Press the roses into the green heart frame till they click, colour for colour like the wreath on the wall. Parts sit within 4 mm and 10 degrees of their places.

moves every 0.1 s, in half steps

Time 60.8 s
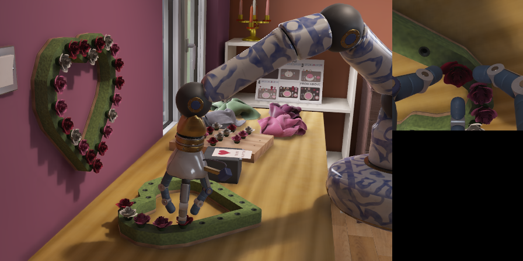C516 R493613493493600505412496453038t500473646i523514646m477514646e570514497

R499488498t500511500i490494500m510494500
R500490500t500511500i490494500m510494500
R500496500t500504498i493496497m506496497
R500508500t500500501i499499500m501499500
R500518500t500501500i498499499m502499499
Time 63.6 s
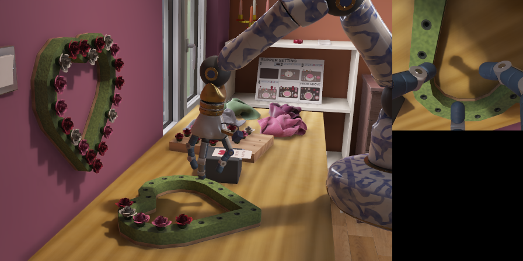C516 R509605541494600506403495476055t500465646i531518647m469518647e576497516

R535500606502516499500
R535500608502516499500
R534500609500516500500
R533500607500516500500
R533500607502516499500e490502541
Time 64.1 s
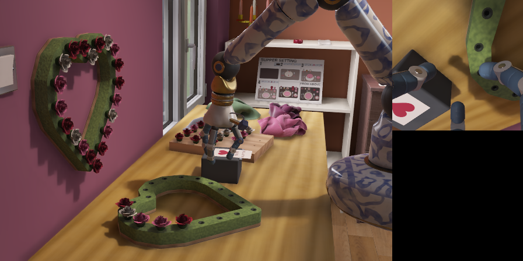C516 R517605569494600507401495490055t500465646i531518647m469518647e575494528

R533500607502514499500e490506541
R534500605502514499500e489508545
R535500606500516500500e489508552
R535500606500516500500
R533502607500516500500
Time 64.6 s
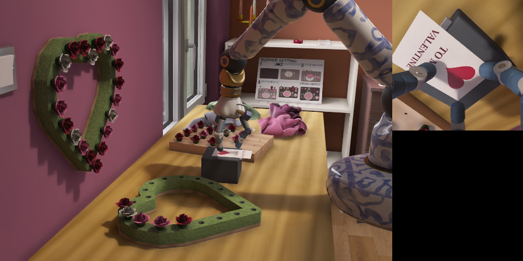C516 R526605597496600507400495504055t500465646i531518647m469518647e572496541

R533502607502516499500
R535500606502516499500
R534500605502514499500
R535500606500516500500e489528558
R535500606500516500500
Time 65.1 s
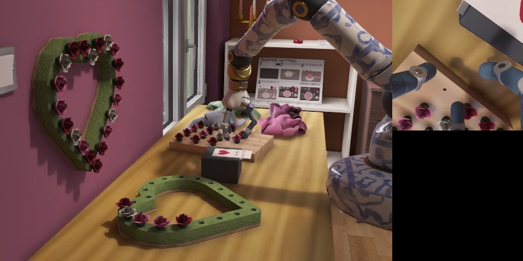C516 R534605622497600508402496517055t500465646i531518647m469518647e570502557

R533500607502516499500
R533500607502514501500
R532500605501514502500
R535500606500516500500
R535502606502516499500
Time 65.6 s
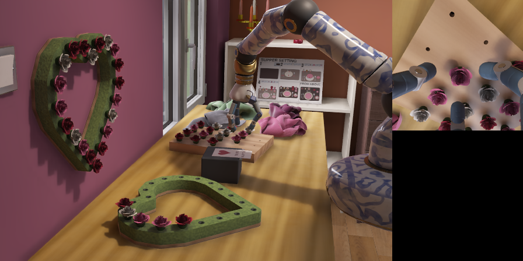C516 R543605653499600508405496532055t500465646i531518647m469518647e570511575

R533502607502516501500e510556574
R532500605502516501500
R532502603501514502500
R529506594501512502500
R525514580502512501500
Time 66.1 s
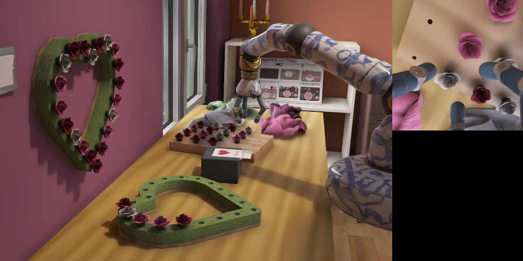C516 R551606679500600508410496544055t500465646i531518647m469518647e576528597

R516520554503508501500
R510526532
R504518513500502500500
hold
hold
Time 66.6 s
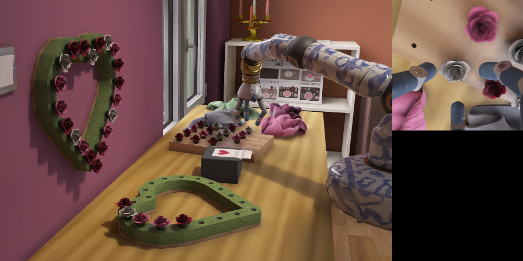C516 R553611685500600508412496547055t500465646i531518647m469518647e580538604

R500498500
R501502502t500502500i497498500m503498500
R501516502t500508500i492496500m508495500
R501530504t500511500i489494500m511494500
R501532502t500501500i498499499m502499499
R500526500t500505499i493496498m507496498
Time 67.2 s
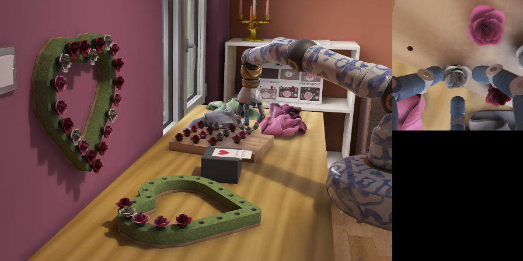C516 R554615686500600508412496547037t500473646i523513647m477513647e580541605

R498518501t500504500i497498500m503498500
R498510501t500503499i497498499m503498499
R500504500t500503499i496497498m504497498
Ri495497498m505497498
R500498500t500505499i494497498m506497498
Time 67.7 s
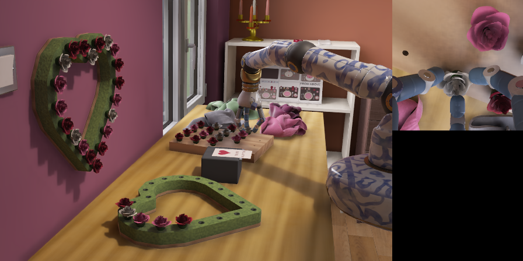C516 R553618686500600508412496547032t500475646i520511645m480512646e580542605

R500492500
R500472500
R499450498
R499430496m506497498
R496418489500498500500
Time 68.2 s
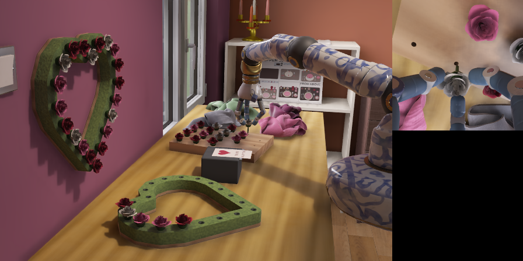C516 R553609686500600509412496547030t500476646i519511646m480512646e581537604

R489424457500492500500e476428451
R481442424500484500500
R473466399500480500500
R472488389500478500500
R472500389499478498500
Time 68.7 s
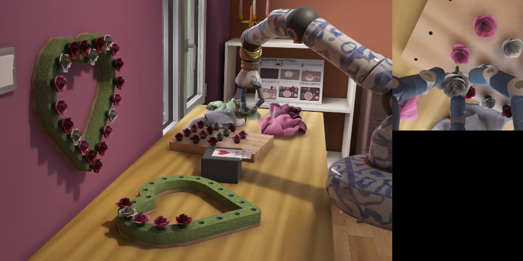C516 R548596666497600509406494534030t500476646i519511646m481512645e574515585

R472500387499478498500
R472498387499478498500e493448416
R472500387499478498500e496454420
R470500390499480498500
R470500390498478499500
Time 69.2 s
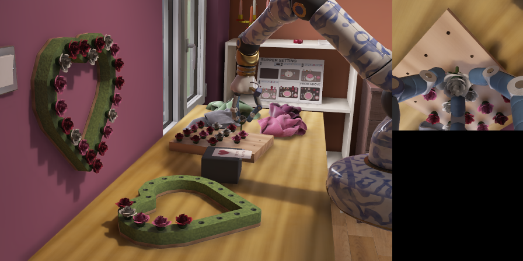C516 R542597640497599509402495517030t500476646i519511646m481512645e573501564

R470500388498478499500
R470500388498478499500
R470500388500478500500
R470498390500478500500e517476440
R470498388498478499500e515480441
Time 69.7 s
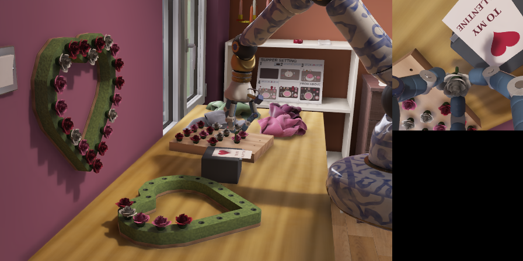C516 R533597607495599509400495495030t500476646i519511646m481511645e578492547

R470500388498478499500
R470500388498478501500
R470500388500478500500m504497498
R470500388500478500500
R470500388500478500500
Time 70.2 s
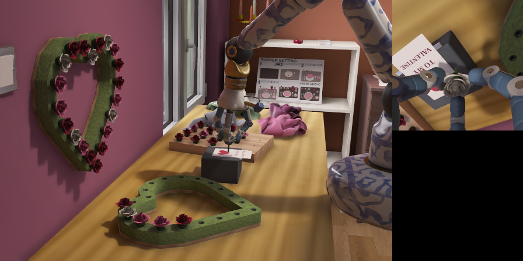C516 R525597578494600507403496475030t500476646i519511645m481511645e583488534

R470500388498478501500
R470500390498478499500e506502458
R470500388498478499500
R470500388498478501500
R470500390498478501500
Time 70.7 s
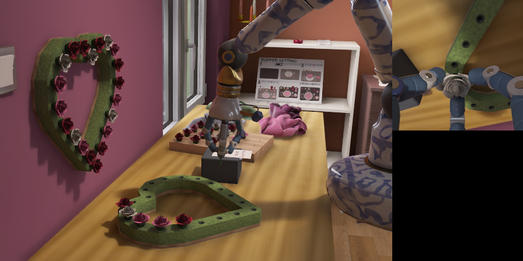C516 R518597549493600505410496456030t500476646i519511645m481511645e585488524

R470500390500478500500
R470502388500478500500
R472500387498478501500e495516458
R472500387498478501500
R472502387498478501500
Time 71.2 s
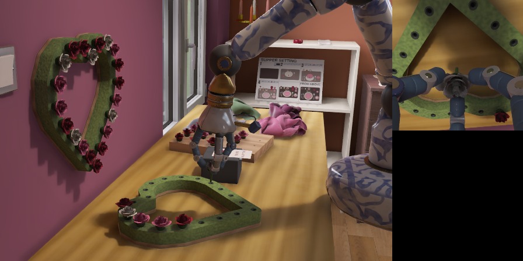C516 R510597520492600504421496439030t500476646i519511645m481511645e584492513

R471510394500478500500
R474520401500480500500
R480540429498486501500
R491554463499492502500
R496548489
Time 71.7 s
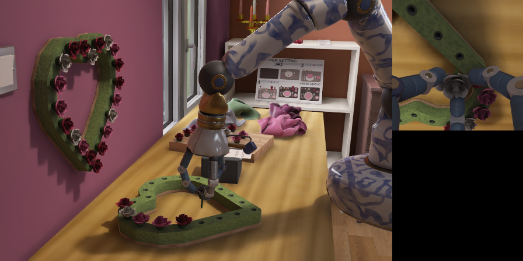C516 R505605499492600503430497428030t500476646i519511645m481511645e578500505

R499534498t500504498m505499499
R501518502
hold
hold
Rt500503499m505496498
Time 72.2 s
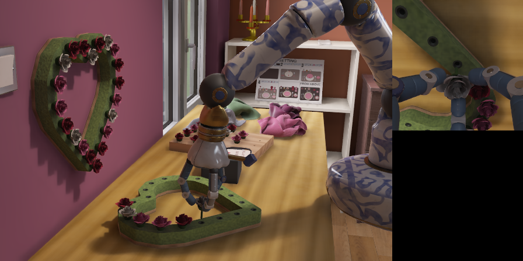C516 R505609498491600503431496428030t500477645i519511645m481512646e577502504

hold
R501502498
R501506498
R501518498
R500526500
